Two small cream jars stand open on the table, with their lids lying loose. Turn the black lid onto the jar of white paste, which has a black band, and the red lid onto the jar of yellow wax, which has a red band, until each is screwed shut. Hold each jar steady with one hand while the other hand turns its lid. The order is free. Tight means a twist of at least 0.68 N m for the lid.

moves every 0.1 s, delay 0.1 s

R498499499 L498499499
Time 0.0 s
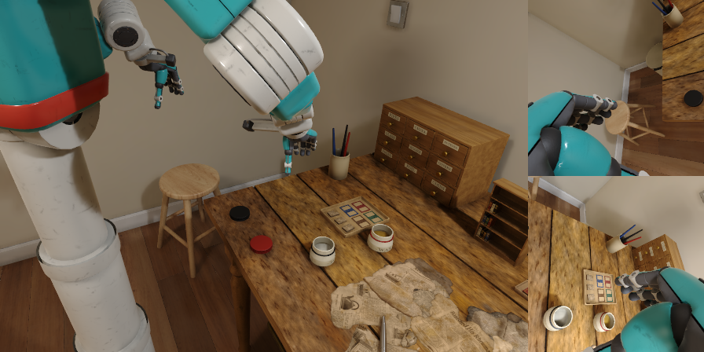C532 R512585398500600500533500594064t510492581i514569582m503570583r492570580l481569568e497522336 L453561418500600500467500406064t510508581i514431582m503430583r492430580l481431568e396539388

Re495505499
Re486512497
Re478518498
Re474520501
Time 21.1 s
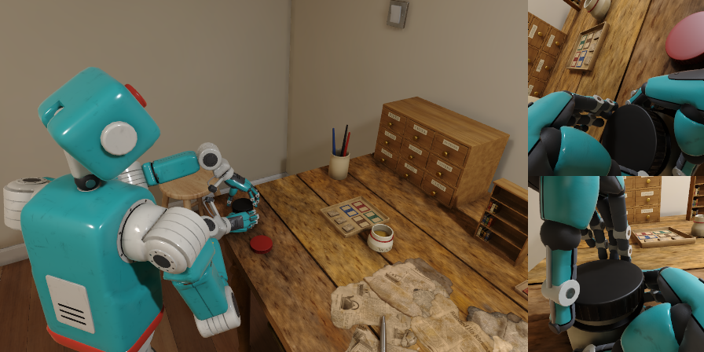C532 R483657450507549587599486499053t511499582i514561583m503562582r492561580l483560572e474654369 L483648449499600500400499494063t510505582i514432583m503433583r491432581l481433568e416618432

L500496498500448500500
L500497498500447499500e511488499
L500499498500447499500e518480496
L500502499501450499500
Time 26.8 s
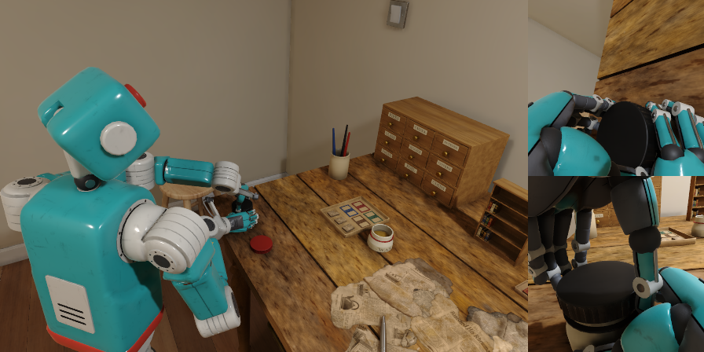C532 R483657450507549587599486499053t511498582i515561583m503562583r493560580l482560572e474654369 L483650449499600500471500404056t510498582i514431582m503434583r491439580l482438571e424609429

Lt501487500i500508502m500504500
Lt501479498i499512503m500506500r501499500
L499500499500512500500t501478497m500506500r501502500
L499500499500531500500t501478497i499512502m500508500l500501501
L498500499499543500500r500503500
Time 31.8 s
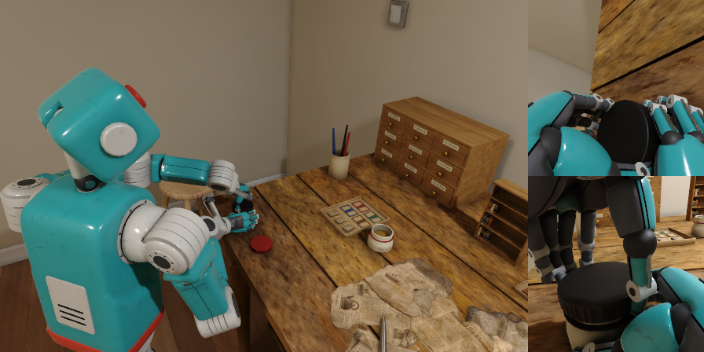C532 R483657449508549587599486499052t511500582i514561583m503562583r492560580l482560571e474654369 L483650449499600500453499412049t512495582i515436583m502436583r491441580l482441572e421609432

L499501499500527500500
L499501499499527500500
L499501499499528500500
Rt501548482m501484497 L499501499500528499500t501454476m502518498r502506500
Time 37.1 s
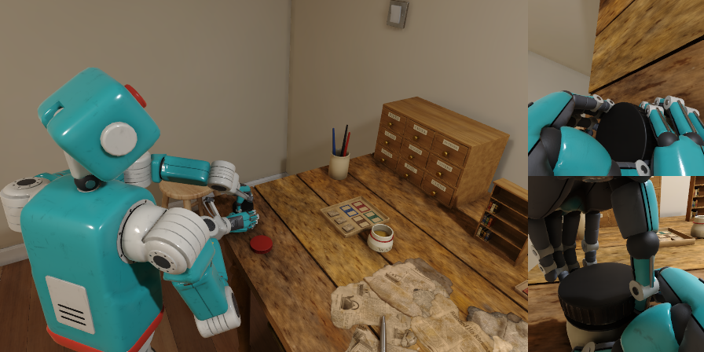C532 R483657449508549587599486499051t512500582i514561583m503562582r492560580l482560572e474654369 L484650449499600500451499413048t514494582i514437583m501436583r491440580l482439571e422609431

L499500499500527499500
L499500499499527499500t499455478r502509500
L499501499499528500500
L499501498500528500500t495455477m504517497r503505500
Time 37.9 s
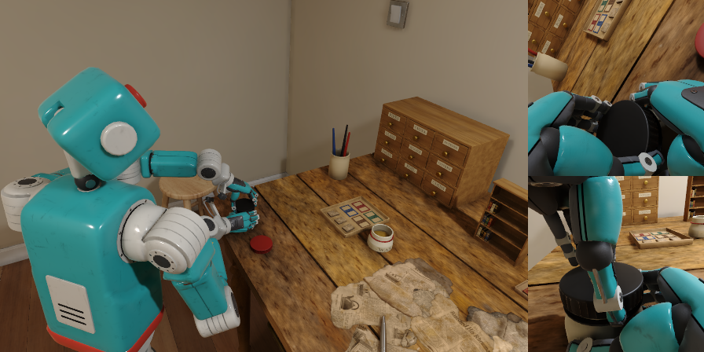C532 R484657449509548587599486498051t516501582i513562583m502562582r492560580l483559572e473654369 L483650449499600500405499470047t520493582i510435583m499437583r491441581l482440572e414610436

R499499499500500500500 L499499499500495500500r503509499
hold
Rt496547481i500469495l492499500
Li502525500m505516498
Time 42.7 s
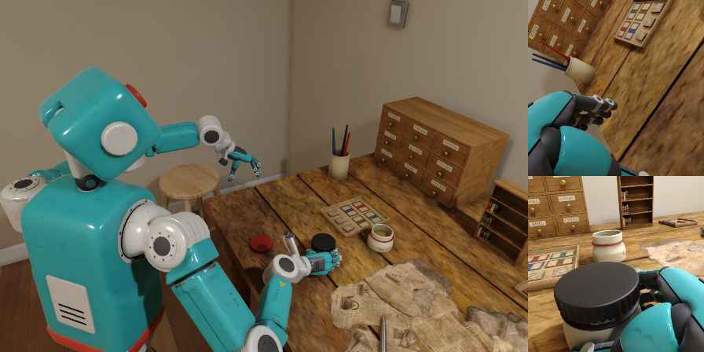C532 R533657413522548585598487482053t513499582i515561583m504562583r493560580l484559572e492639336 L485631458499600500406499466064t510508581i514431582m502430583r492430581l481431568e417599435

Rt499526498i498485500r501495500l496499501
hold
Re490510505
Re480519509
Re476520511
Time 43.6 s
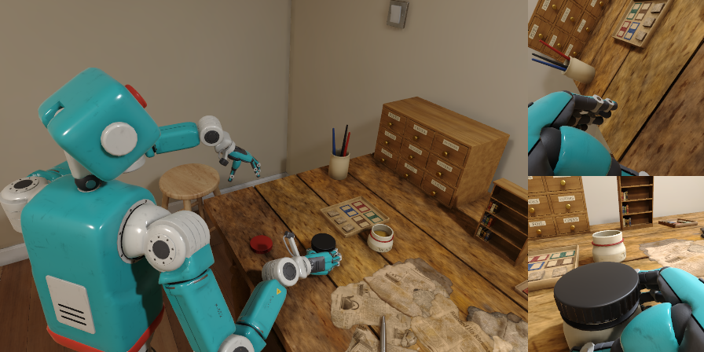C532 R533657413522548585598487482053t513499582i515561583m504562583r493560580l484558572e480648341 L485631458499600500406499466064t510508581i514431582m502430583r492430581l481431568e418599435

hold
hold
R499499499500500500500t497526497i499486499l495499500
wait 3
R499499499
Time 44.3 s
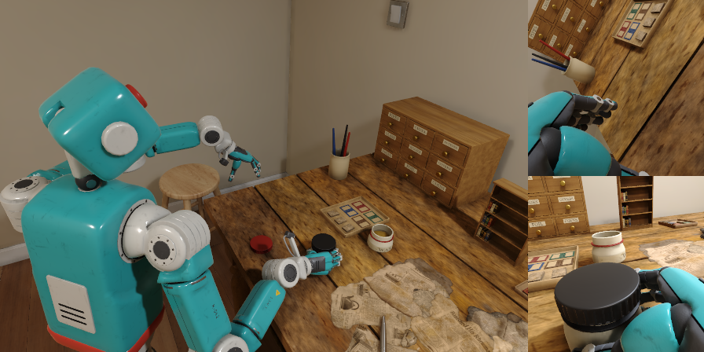C532 R533657413522548585598487482052t511499582i515561583m504562583r493560580l483557573e477650342 L485631458499600500406499466064t510508581i514431582m502430583r492430581l481431568e418599435

hold
Rl495502499
hold
hold
Rt500515500i500492501m500496500r501497500l498500500
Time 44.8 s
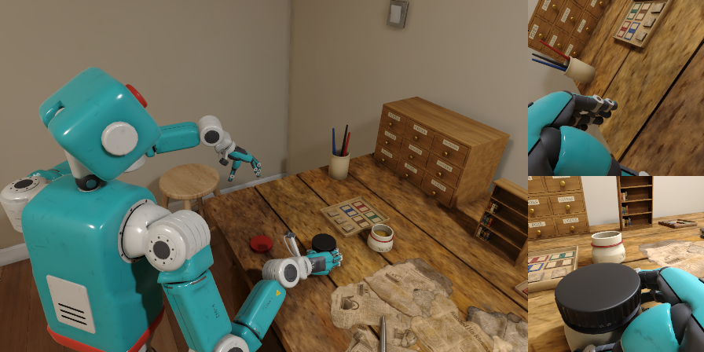C532 R533657413522548585598487482052t510499582i515561583m504562583r493560580l483557573e477650342 L485631458499600500406499466064t510508581i514431582m502430583r492430581l481431568e418599435

Rt500501500i500499500m500499500r500499500l499500500
Rt500498500i500502500m500502500r500502500l500502499
Rt500496500i500504500m500504500r500504500l499504499
R498499500t499493499i500506500m500508500r500508500l498509497
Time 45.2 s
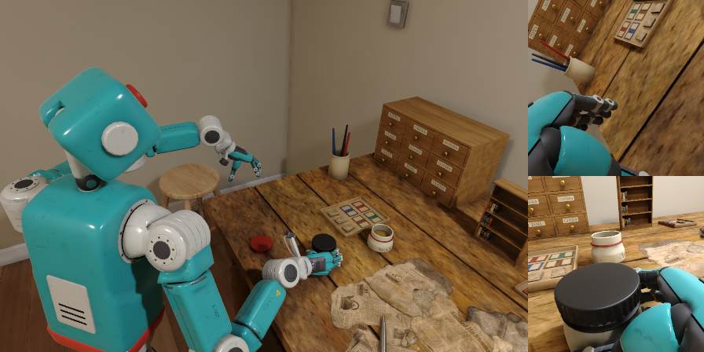C532 R533657413522548585598487482057t511497582i515563583m504563583r493561580l484557573e477650342 L485631458499600500406499466064t510508581i514431582m502430583r492430581l481431568e418599435

Rt499495499i499507499m499506500l497512495
Ri499504499r499506500l498510495
Rt499500500l499505498
Rt500501500
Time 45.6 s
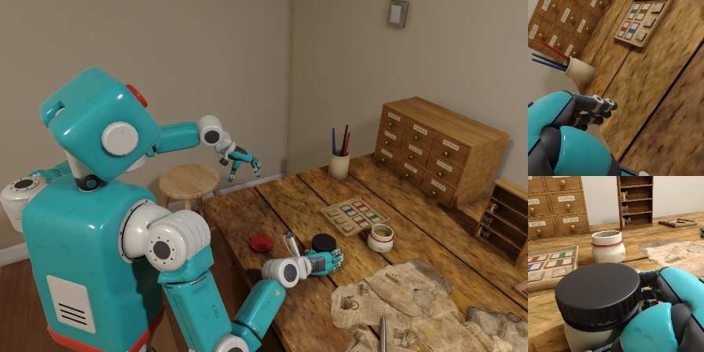C532 R533657413522548585598487482064t510491581i514570582m503570583r492570580l481568568e477650342 L485631458499600500406499466064t510508581i514431582m502430583r492430581l481431568e418599435

hold
hold
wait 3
R498496495 L500501492
R495491486 L504504479
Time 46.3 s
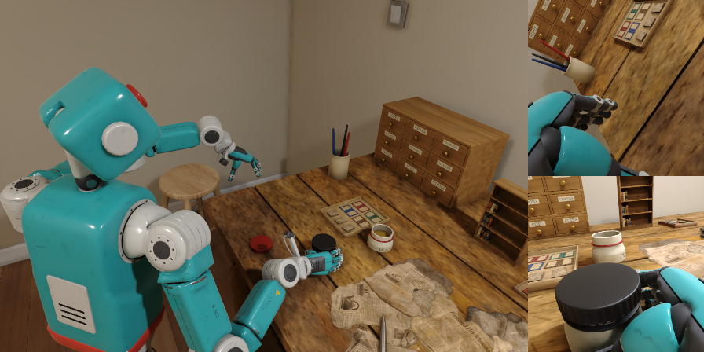C532 R533657413522548585598487482064t510492581i514570582m503570583r492571580l481569567e477650342 L485631458499600500406499466064t510508581i514431582m502430583r492430581l481431568e417599435

R494479479 L508507465500502500500
R496461477 L512510451500506500500
R507456485500499500500 L514513443500509499500
R527466497500498500500e540478496 L515516442500510499500
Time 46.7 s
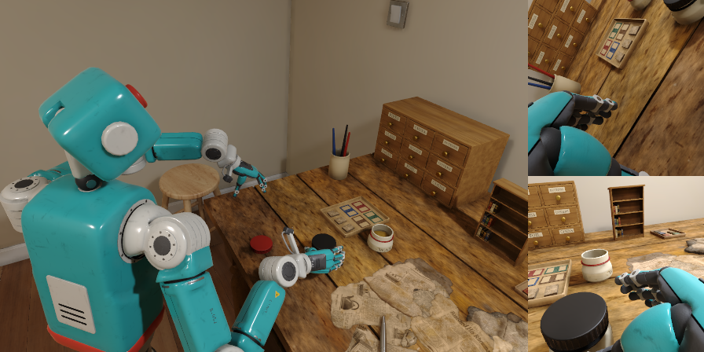C532 R532645404522549585598487482064t510492581i514570582m503570583r492570580l481569567e478646334 L490635441499600500404499472064t510508581i514431582m502430583r492430581l481431568e418600434

R545479507500497500500 L513520450500509500500
R554490513500497500500 L509523464500506500500
R556497515500498500500 L504520478e508518492
R555501515500498500500 L500510491e503512496
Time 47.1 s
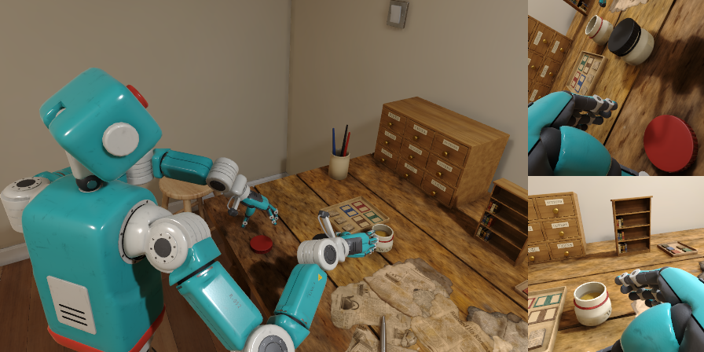C532 R552638408517549586598488487064t510492581i514570582m503570583r492570580l481569567e496636336 L495644422500600500402500483064t510508581i514431582m502430583r492430581l481431568e424604430

R546507512 L498502498
R528515505
R512517501500500499500
R503510500
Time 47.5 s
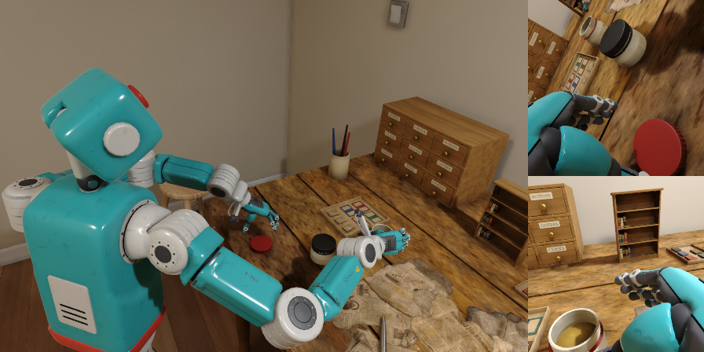C532 R569642413516549586599488488064t510492581i514570582m503570583r492570580l481569567e507628345 L495646421500600500402500483064t510508581i514431582m502430583r492430581l481431568e425607430

hold
hold
hold
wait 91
R497509503 L498507501
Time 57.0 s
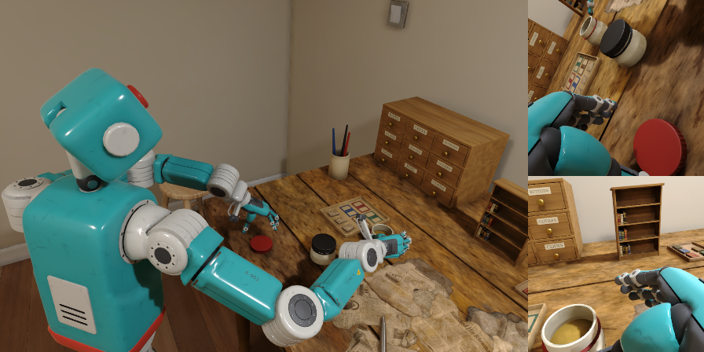C532 R570644413516549586599488488064t510492581i514570582m503570583r492570580l481569567e508628347 L495646421500600500402500482064t510508581i514431582m502430583r492430581l481431568e425607430

R497520508501501500500 L499516504500499499500
R498524515 L499522504
R499521521500501499500 L499524502e501520493
R500515520 L499521501e501519493
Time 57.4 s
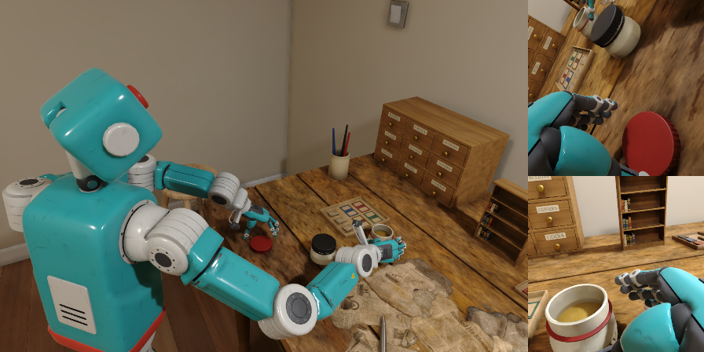C532 R570652418517548586598488487064t510492581i514570582m503570583r492570580l481569567e506633352 L495653423500600500402500482064t510508581i514431582m502430583r492430581l481431568e424611429

R500510516 L498516499e501514494
R500504508 L498508498e502510495
R498500502t500507501i499494501m500495500r500495500l501496502 L498502499t500495501i500503501m500505500r500505500l501503502e502504497
Rt500509501i499492501 Li500504500
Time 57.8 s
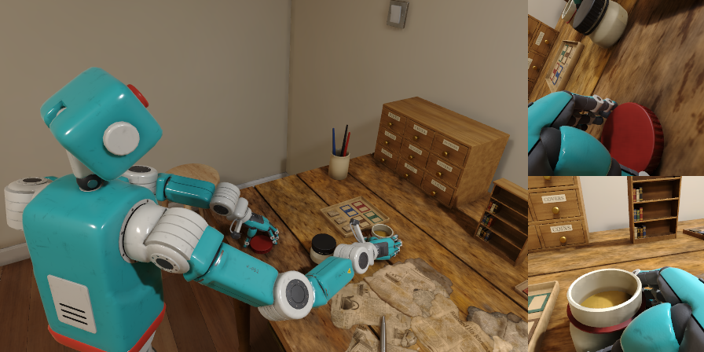C532 R570657424518548586598487487064t510493581i514570582m503570583r492570580l481569567e506634362 L495659423500600500402500482064t510508581i514431582m502430583r492430581l481431568e424617427

Rt500509501r500495500l500497502 Lt500494500m500505500
Ri500495500m500495500r500495500 Lt500495500i500504500m500505500r500503499l500503502
Rt500501500i500501500m500495500r500495500l500499501 Lt500495500i500505500m500505500r500504500l500504502
Rm500499500r500495500l500497501 Lt500494500i500505500m500505500r500504500
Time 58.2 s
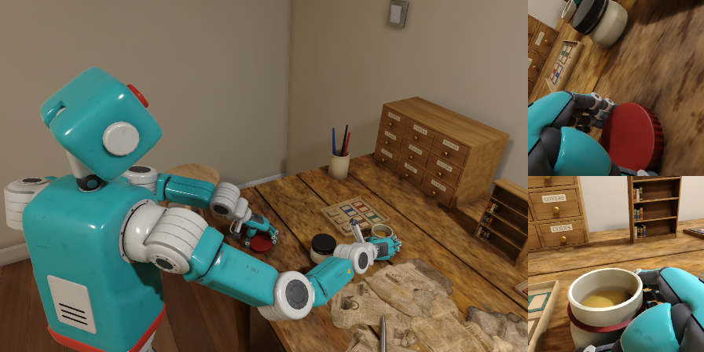C532 R570657424518548586598487487055t510499582i514563583m503564583r492563580l481566569e506634362 L495659423500600500402500482055t510501582i514436583m502437583r492436580l482436570e424617427

R498498499t500511501i500495501r500499500l500494502 Lt500497500i500501500m500501500r500506500l500505502
Rt500521500i500490501m500497500r500499500 Lt500488501i500503501m500502500
Rt501527498i500487501m500495500r500498500 Lt500479500i500508501m500504500
Ri500487500m500494500r500496500 Lt501475498i500513501m500507500
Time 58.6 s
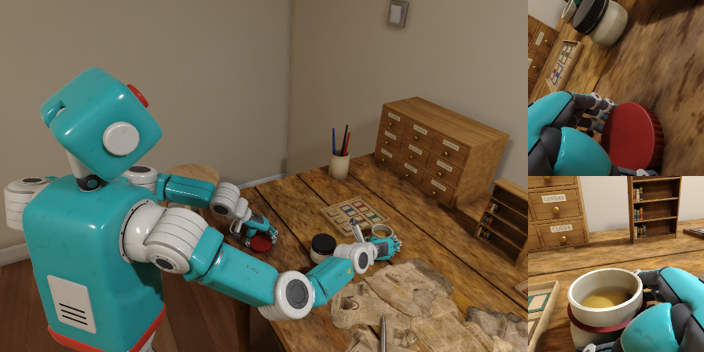C532 R570657424518548586598487487053t510500582i514563583m503564583r492563580l482560571e506634362 L495659423500600500402500482052t510499582i514437583m502438583r492441580l482441572e424617427

Rt500524497m500493500 Lt501478498r500504500
Li499514500m501509499
hold
hold
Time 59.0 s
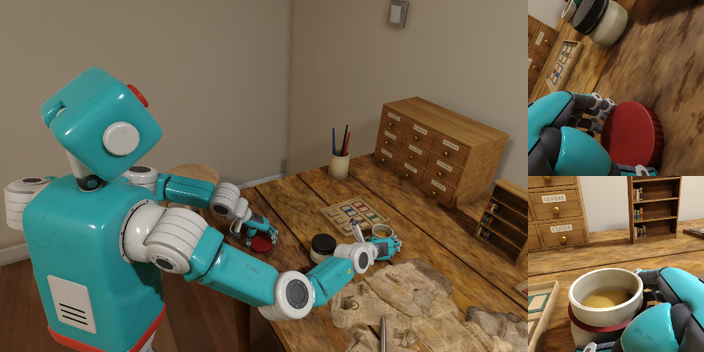C532 R570657424518548586598487487053t510501582i514563583m503564583r492563580l482560571e506634362 L495659423500600500402500482051t511498582i514438583m502438583r491443580l482441572e424617427

hold
Lt500477498m500507500
hold
R497498499
hold
R497498498
hold
R497498499
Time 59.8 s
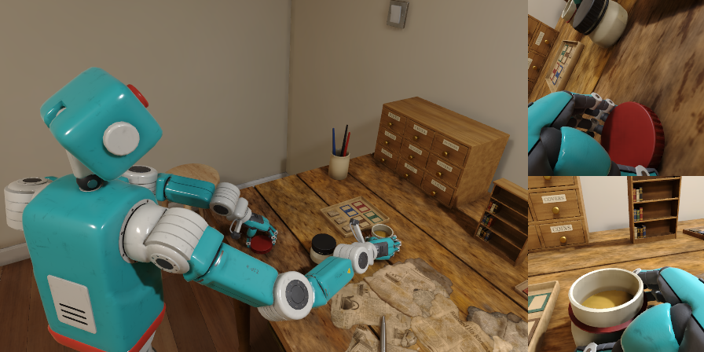C532 R570656424518548586598487487053t510501582i514563583m503564583r492563580l482559571e506634362 L495659423500600500402500482051t511498582i514438583m502438583r491443580l482441572e424617427

R497496499 L498497499
R497488499 L497488501500499500500t499477498m501507500r501503500
R497479499 L496476504500496500500
R492469501 L494465508500486500500
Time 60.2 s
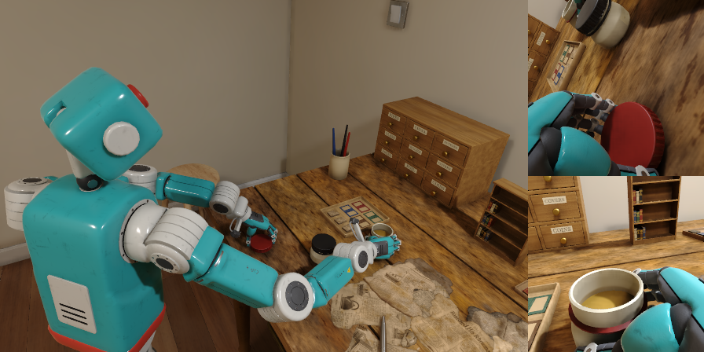C532 R570655424518548586598487487053t510501582i514563583m503564583r492563580l482559571e506634361 L495657424500600500402500481051t510498582i514438583m502438583r491443580l482441572e424616428

R484464503500499500500e504494489 L492458511500475500500
R468474508500498500500 L489462517500468500500
R454488512500498500500 L487469523500465500500e502474503
R448496514500498500500i499487501r501495501 L485477528500465500500e501476502
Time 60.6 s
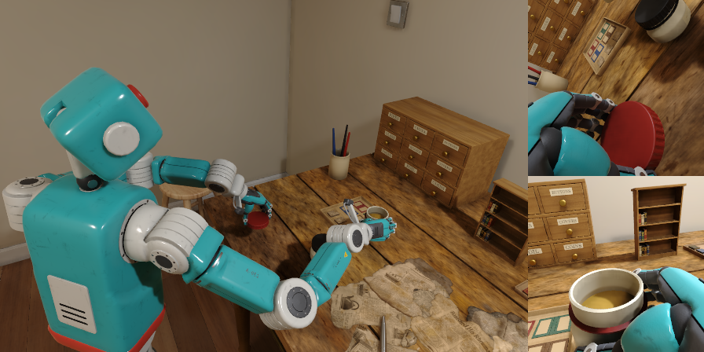C532 R563643426517548586598487488053t510501582i514563583m503564583r492563580l482559571e506634356 L493642429500600500413500451050t509498582i514438583m503439583r492444580l482441572e423609430

R447497514500498500500 L483483531500465500500t502477497r500501500e499485501
R447498514501497500500 L482487534500466499500
R447499514501497500500 L481489536500468499500
R447502515500497500500e479516510 L483491531500477500500
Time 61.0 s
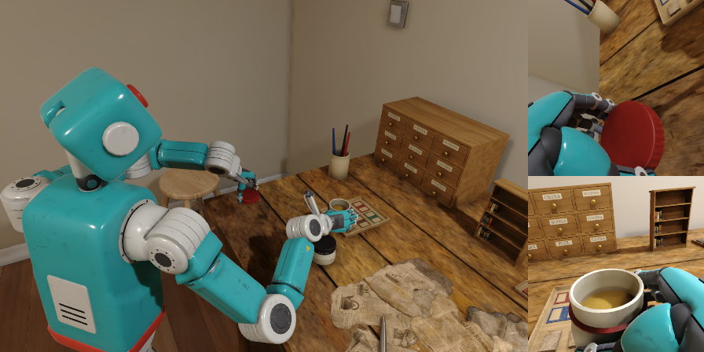C532 R541642432514548586599487491053t510501582i513563583m503564583r492563580l482559571e497643357 L486634443500600500449500414050t510498582i514438583m503438583r492443580l482441572e423601432

R448505515500497500500r501497500e478514511 L487493523500486500500
R450511514500497500500e474514511 L492496512t502478498r501503500
R451516513500497500500e470514510 L496499503501498500500
R451516513500497500500e468512510 L499501499
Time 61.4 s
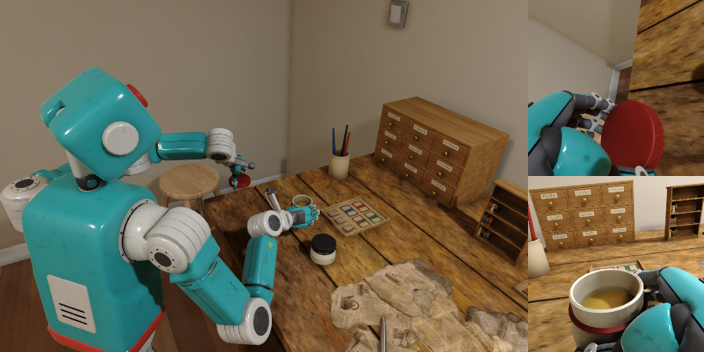C532 R519645439511548587599487495053t510501582i513563583m503564583r492563580l482559571e486650360 L481631453501600500472500404050t510498582i514438583m503438583r492443580l482441572e422599432

R450513514500497500500e470509511 L500502498r500501500
R448508514e480505512 L499504497
R449504514500498500500e491501514 L499506496
R455504512e496500515 L500509496
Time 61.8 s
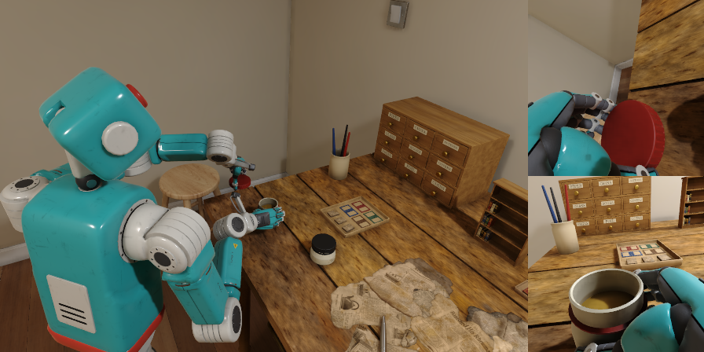C532 R497650445508548587599488498053t510501582i513563583m503564583r492563580l482559571e474654365 L481632453500600500472500404050t511498582i514438583m503438583r492444581l482441572e422600432

R464507510500499499500e499499514 L501512495
R479511505e503498509 L501511495
R492513501e504499502 L501509495
R498508499 L500505496
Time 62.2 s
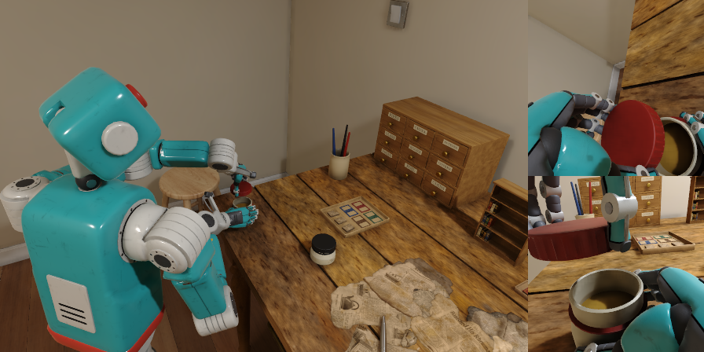C532 R482654450507548587599487499053t510501582i513563583m503564583r492563580l482559571e473654369 L482637452501600500472500404050t511498582i514438583m503438583r492443581l482441572e423602431

hold
hold
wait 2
R500500500
R501500500
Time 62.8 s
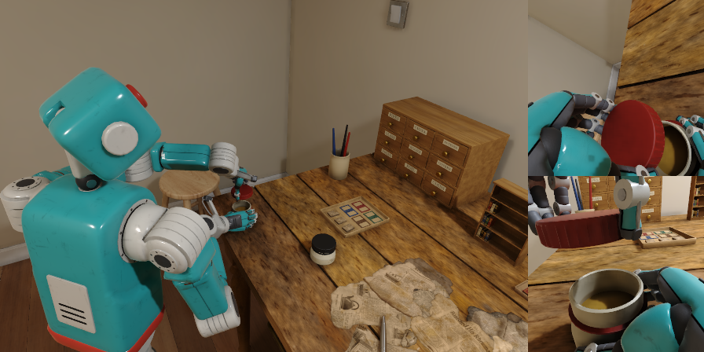C532 R482656450507548587599487500053t510501582i513563583m503564583r492563580l482559571e473654369 L482638451500600500472500404050t511498582i514438583m503438583r492444581l482441572e423603431

Lt500478497r501502500
Rt502524498m501494500r500496500
hold
hold
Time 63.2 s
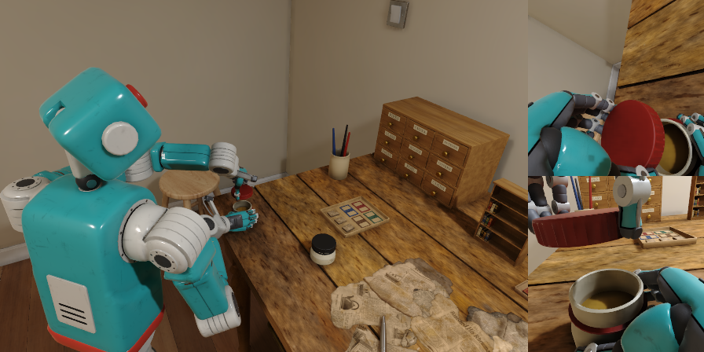C532 R483656450507548587599487500053t510501582i513563583m503564583r492563580l482559571e474654369 L482638451500600500472500404050t511498582i514438583m503438583r492443581l482441572e423603431

L498505498
L498514494
L498520493
L498519496
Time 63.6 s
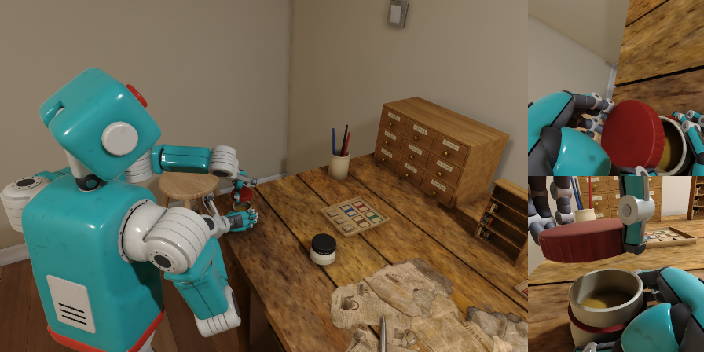C532 R483656450507548587599487500053t510501582i513563583m503564583r492563580l482559571e474654369 L482641450500600500472500404050t511498582i514438583m503438583r492443581l482441572e423605431

L498516498
L498512499
L499509499
L499507499
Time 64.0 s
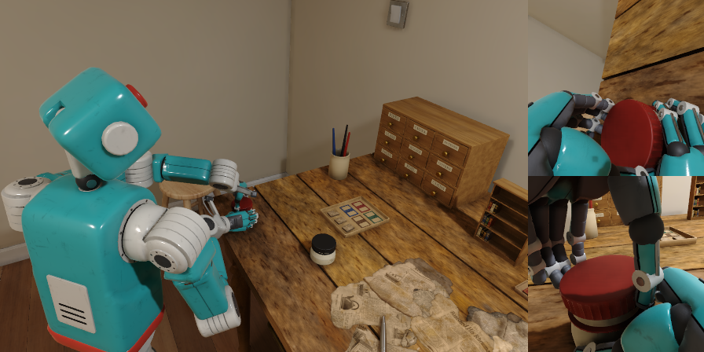C532 R483656450507548587599487500053t510501582i513563583m503564583r492563580l482559571e474654369 L482648449501600501472501404050t510498582i514437583m503438583r492443581l482441572e423609431

L499504499
L499502499
Rt500523497r501495501 L498502499499511501500
L498502499499529501500
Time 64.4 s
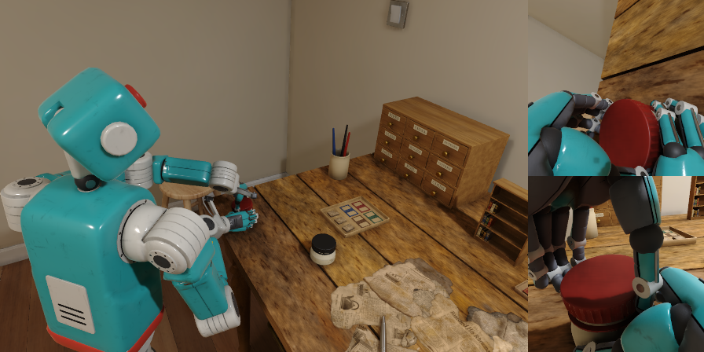C532 R483656450507548587599487500053t511501582i513563583m503564583r492563580l482559571e474654369 L482649449501600501472501404050t510498582i514437583m502439583r492443581l482441572e423609430

L498502499499542500500
Rr500497500 L498501499499547500500
L498500499499548500500t499479498i499515501
L499500499500548500500
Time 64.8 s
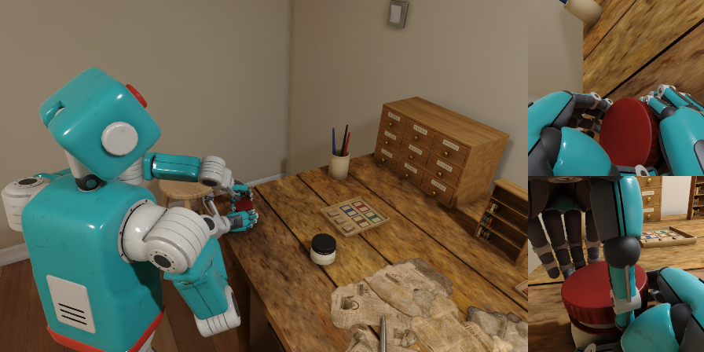C532 R483656450507548587599487499053t509501582i513563583m503564583r492563581l482559571e474654369 L482650449500600500427500432050t511497582i514437582m502438583r492444581l482441572e415610435

L499501499500548500500
L499501499500547500500
L499501498500537499500t497480498i500517501m502508500
L499501497500519499500
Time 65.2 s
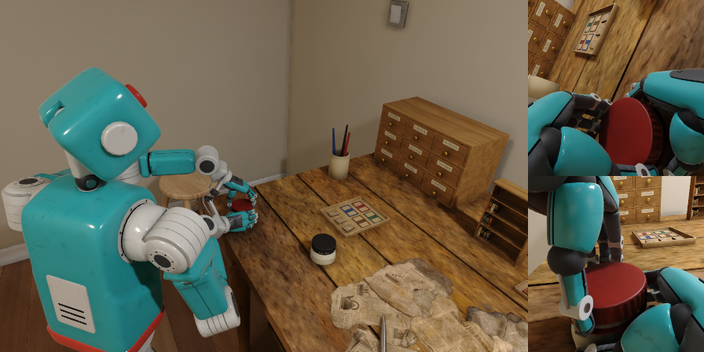C532 R483656450507548587599487499053t509500582i512562583m503563583r491562580l482559571e473654369 L482650450499600500400499494050t512497582i513436583m502438583r492444581l482441572e413611436

hold
L498500498500502500500
Li500515500
hold
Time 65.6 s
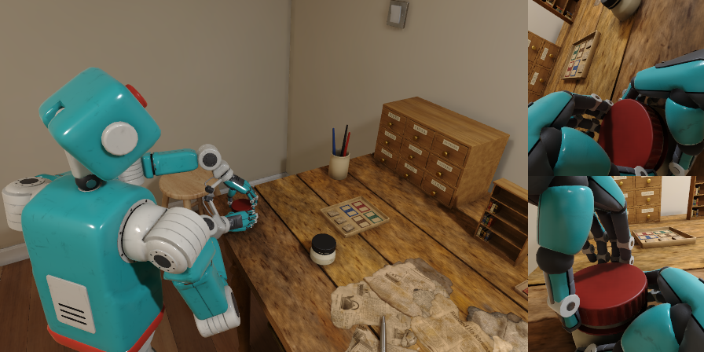C532 R483656450507548587599487499053t509500582i512562583m503563583r491562580l482559571e473654369 L482650450501600500401501511050t510498582i513437583m502439583r492444581l482441572e415612435

L497501498
hold
hold
L498499499500500500500
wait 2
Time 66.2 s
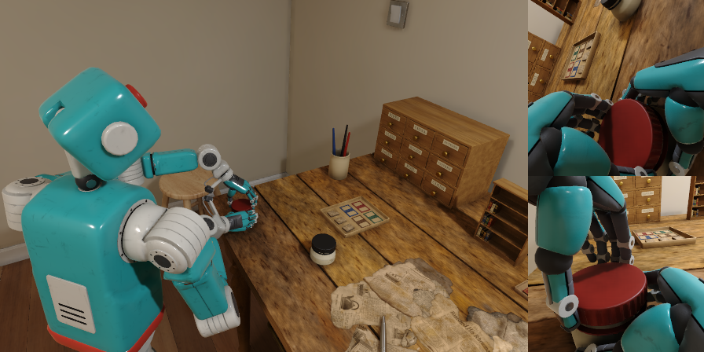C532 R483656450507548587599487499053t509500582i513562583m503563583r491562580l482559571e473654369 L482650450501600500401501511050t510498582i513437583m503438583r492444581l482441572e415612435

hold
L498499498500500500500
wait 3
Rt502524498i501488501m499494500r501496500 Lt500479498i500515500r500502500
Lt500489500i500507501m500504500r500501500
Lt499500500i499500500m500501500r501500500
Lt500502500i500498500m500498500r500498500l500498499
Lt500504500i500496500m500496500r500495500l500496498
Lt500507500i500495500m501494500r500489500l500492497
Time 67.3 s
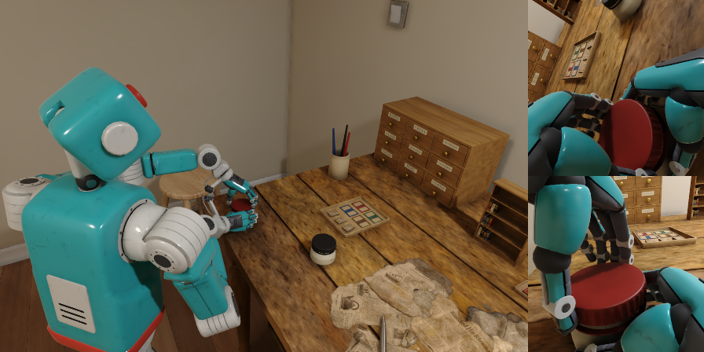C532 R483656450507548587599487499053t510500582i513562583m502563583r492562580l482559571e474654369 L482650450501600500401501511054t510500582i513435583m502437583r492442581l482441572e415612435

Li501496499
Lt500503500m500498500
L499499499
R499500499 L499496499500497500500
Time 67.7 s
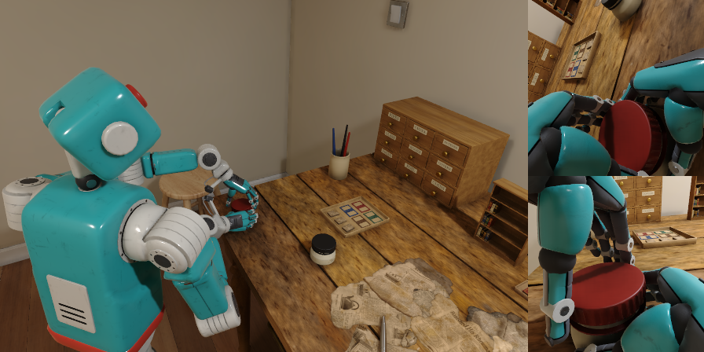C532 R483656450507548587599487500053t510500582i514562583m502563583r492562580l482559571e474654369 L482650450501600500401501511064t509506582i514431582m503432583r492432581l482434569e415612435

R499501499 L498491498500492501500l500499499
R499501499 L498490497500480502500
L498493497500464501500i499500500
L499496498500453500500i499500500
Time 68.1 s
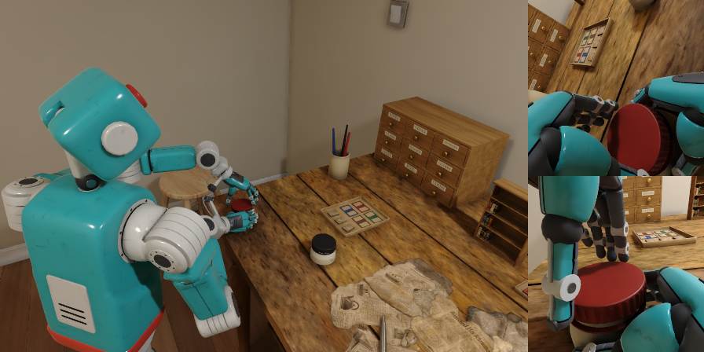C532 R483657450507548587599487500053t511500582i514562583m502563583r492562580l482559571e474654369 L482647450498600500401498489064t509506582i514433583m502432583r492432581l482435570e414610436

L500497498500448499500
L500498498500446499500
L501500498500446499500i501500500
Rt499525497i500488500m501495500r499496501 L500503498501454499500e526500485
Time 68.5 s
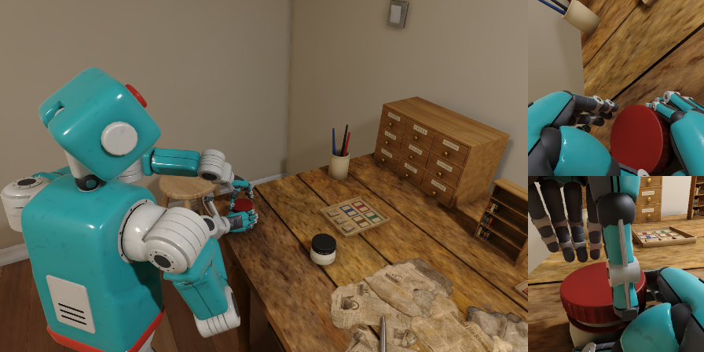C532 R483657450507548587599487500053t511500582i514562583m502563583r492562580l482559571e474654369 L482646449499600500436499423064t510506582i513433583m502432583r492432581l482435570e416607435

L499507498501469500500
R499500500 L499508499500484500500
Rt499524498r500497500 L498506499t502501500
L498502499500499499500t501496500i500498499m500504499r500504500l500505502
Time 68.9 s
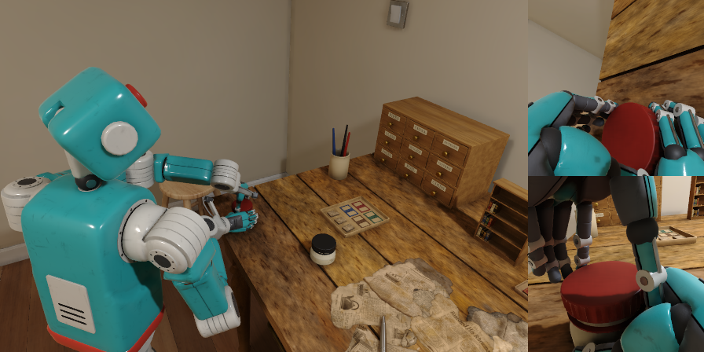C532 R483657450507548587599487500053t511500582i514562583m503563583r491562581l482559571e473654369 L483649449499600500471500404063t509505582i514434583m502432583r492432581l482435569e424608430

hold
Lt500496500m500505500r500504500l500505502
Lt499496499i500498499m500506500r500504500l499504501
Lt499495500r500504500l499504500
